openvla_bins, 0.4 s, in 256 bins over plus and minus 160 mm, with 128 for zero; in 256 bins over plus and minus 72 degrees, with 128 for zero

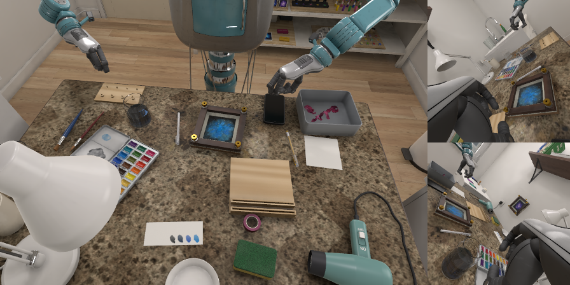R -339 -215 789, 23 77 59, 64 34 -69, 17, tips 17 24 107, 17 70 108, 6 44 74. L 194 -140 759, -24 66 71, 87 -18 45, 15, tips 17 -26 106, 17 -68 107, 7 -44 74. Base. Camera 672, 0 -60 -80

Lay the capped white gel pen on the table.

128 128 128 128 128 128 47 128 128 128 128 128 128 128 128 128 197 118 116 123 116 122 38 128 128 128 128 128 128 128 128 128 128 128 128
